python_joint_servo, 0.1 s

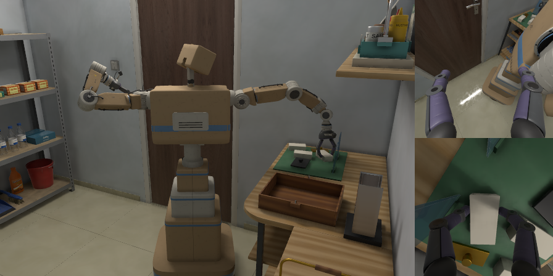R joints 7 104 -76 55 -40 41 -37, 2 -791 821, -19 -4 -98, -19 98 0, 50, tips 0 -33 146, 0 34 147. L joints 89 123 -33 126 -77 75 166, 166 365 1157, 36 -72 -60, -86 -50 7, 126, tips 0 75 146, 0 -74 147. Torso joints 440. Base. Camera -1797 -89 1554, 95 0 -33, 0 -100 -1
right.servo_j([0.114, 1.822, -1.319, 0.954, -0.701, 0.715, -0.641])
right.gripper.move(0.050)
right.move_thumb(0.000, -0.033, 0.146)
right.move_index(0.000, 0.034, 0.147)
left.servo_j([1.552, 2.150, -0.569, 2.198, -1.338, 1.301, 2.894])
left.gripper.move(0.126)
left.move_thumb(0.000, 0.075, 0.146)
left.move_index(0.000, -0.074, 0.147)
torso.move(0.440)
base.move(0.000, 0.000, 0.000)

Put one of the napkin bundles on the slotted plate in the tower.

right.gripper.move(0.033)
right.move_thumb(0.000, -0.024, 0.144)
right.move_index(0.000, 0.020, 0.144)
